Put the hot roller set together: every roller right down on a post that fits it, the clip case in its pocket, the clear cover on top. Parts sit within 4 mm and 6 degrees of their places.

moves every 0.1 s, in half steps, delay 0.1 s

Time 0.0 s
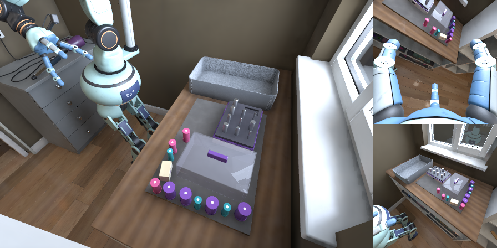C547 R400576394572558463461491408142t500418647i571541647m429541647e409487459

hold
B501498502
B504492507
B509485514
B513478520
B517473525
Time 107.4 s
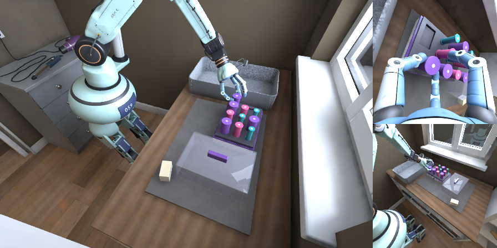C547 R559626408544570444452466419047t500471647i532519647m476515647e473518437

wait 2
Rt500501500m500499500
Rt500500499m501500500
Rt500498500i502501500m498501500
Rt500496500i504502500m497501500
Rt500487500i509505500m488505499
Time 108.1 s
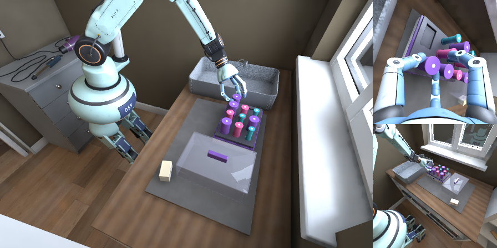C547 R559626408544570444452466419050t500470647i533519647m475517647e474518437

Rt500477500i516509500m479510499
Rt500482500i512507500m483509500
Ri505503500m489505500
Ri499499500
Rm499500500
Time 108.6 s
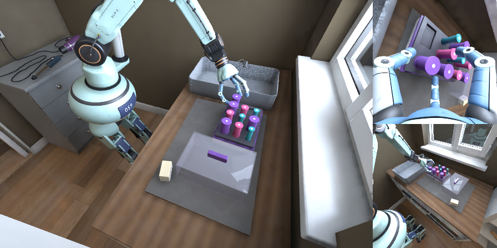C547 R559626408544570444452466419088t500449647i546526647m455525647e474518437

hold
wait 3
R500486500
R500462500
R497444497498494501500
R490442491495486504500
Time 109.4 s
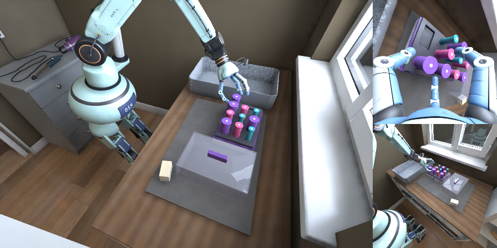C547 R559621408545570444453466419087t500448647i545526647m455525647e470513437

R484456484494478508500
R480474479491472512500
R477488476490468514500
R474498475488466515500
R474502473488468515500
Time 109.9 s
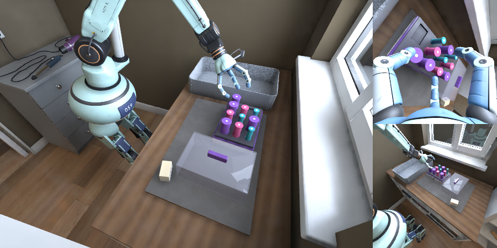C547 R554612403551570451477456413087t500448647i545526647m455525647e460506432

R474504473491470516500
R474504473491468516500
R472506474491468516500
R472504474489468517500
R474504473488468515500
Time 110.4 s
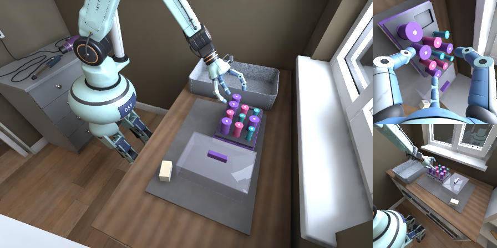C547 R546613396554574459511446417087t500448647i545526647m455525647e455502427

R474506473490468514500
R472506474491468516500
R471504472491468516500
R473504471491468516500
R471506472491468516500
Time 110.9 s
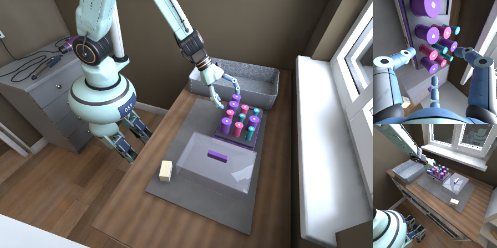C547 R539614389555578469543442431087t500448647i545526647m455525647e450500423

R471506472490466514500
R471506472488466515500
R471506472490468514500
R471506472492468513500
R470506470489466512500
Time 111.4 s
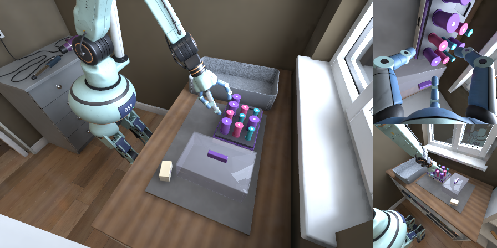C547 R531616382552582478570444455087t500448647i545526647m455525647e446499419

R471506472491466510500
R471508472491464510500
R471508472491464512500
R471506472491466512500
R471506472491466512500
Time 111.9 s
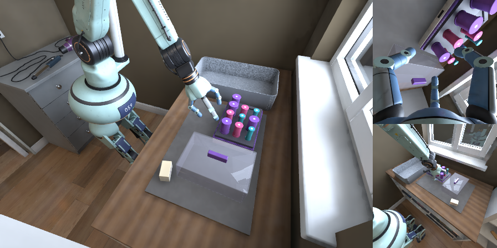C547 R523617374549586487585449486087t500448647i545526647m455525647e444499414

R471506472493466511500
R474506473493466511500
R474504473493466511500
R474504473493464511500
R474506473493464511500
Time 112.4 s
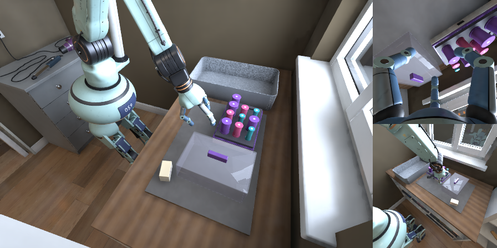C547 R515619367543590496589458519087t500448647i545526647m455525647e443500409

R474506473493466511500
R476504474493466511500
R476504474494464513500
R476504474494464513500
R476504474496466512500
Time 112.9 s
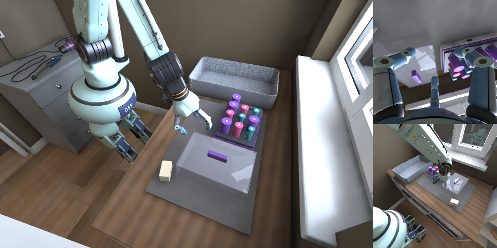C547 R508620360533594504581470551087t500448647i545526647m455525647e444502404

R476506474496466512500
R477506476496466512500
R477504476496464512500
R477504476498464513500
R477504476498466513500
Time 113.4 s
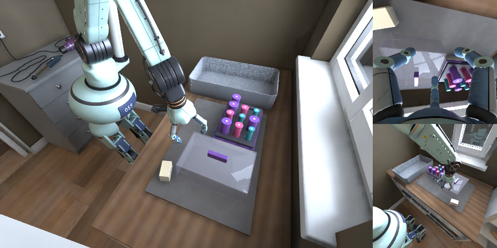C547 R501622354520598509562481576087t500448647i545526647m455525647e446506399

R479504476498466513500
R479504476498464513500
R477504476499466515500
R477506476499466515500
R479504478499466515500
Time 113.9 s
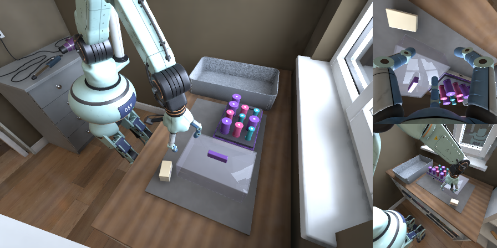C547 R494623347503599512536488593087t500448647i545526647m455525647e448510394

R479504478500466517500
R479504478502466518500
R479506478502468518500
R477506476502468518500
R477506476504468518500
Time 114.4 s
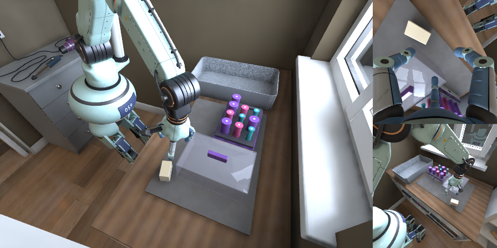C547 R488624341486598511509490599087t500448647i545526647m455526647e451515391

R479504478505468520500
R479504478505468520500
R480508479505468521500
R480510479506470523500
R480516479507474521500
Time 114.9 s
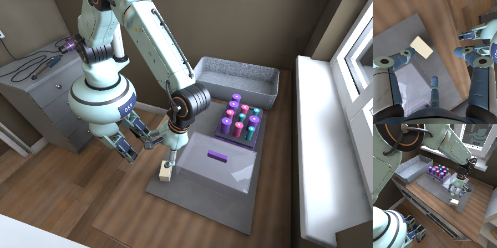C547 R481625335463592508479483596087t500448647i545526647m455526647e457523386

R481526481507476521500
R486534484505482515500
R490540491
R494534496
R497516499500500500500
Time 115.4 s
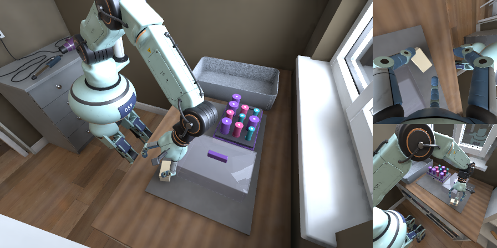C547 R477633330450587506467475591087t500448647i545526647m455526647e461532381

hold
R500500500
hold
R502510499
R504528499
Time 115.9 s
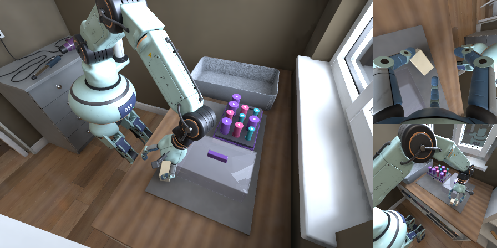C547 R477635330450587506467475591087t500448647i545526647m455526647e461532381

R506538498
R504534499
R500524500
R500510500
hold
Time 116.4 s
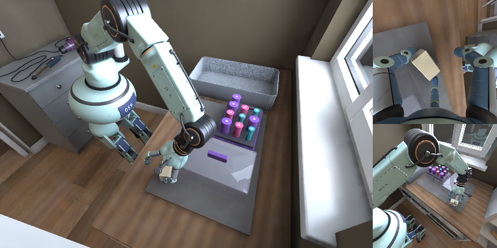C547 R477643330450587506467475591087t500448647i545526647m455526647e463537379

hold
hold
Rt500508500m507496500
hold
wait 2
Rt500504499m503498499
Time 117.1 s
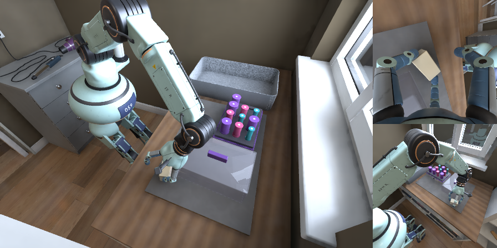C547 R477643330450587506467475591078t500455647i545526647m461523647e463537379

Rt500505499m505498499
Rt500507499m506497499
Rt500507499m506495499
Rm506493499
Rm506491499
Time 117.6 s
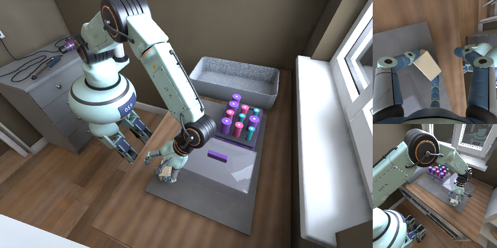C547 R477643330450587506467475591076t500458646i545526647m463524646e463537379

hold
hold
R500474500
R500446500
R500418500
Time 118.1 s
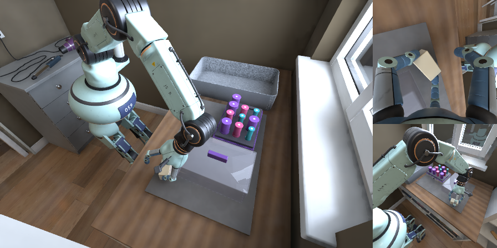C547 R477637330450587506467475591076t500458646i545526647m462523647e462534380

R505402502
R520400514
R534410524500502500500
R540436529500514500500
R539466527501526502500
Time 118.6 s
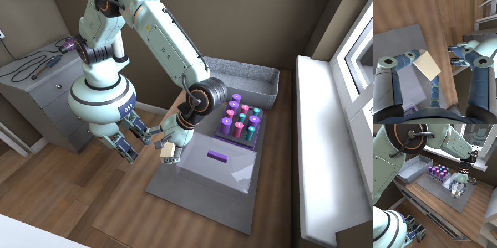C547 R484613335451587507470476592076t500457646i545526647m462523647e459524387

R542484528501534502500
R545490533500538500500
R554494540500538500500
R563496546502538499500
R568496548502538499500
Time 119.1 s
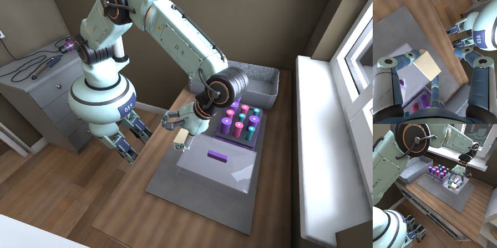C547 R498610345456587524504476597076t500457646i545526647m462523647e464530387

R568496548500538500500
R568496550500538500500
R568496550502538499500
R568496548502538499500
R568498548500538500500
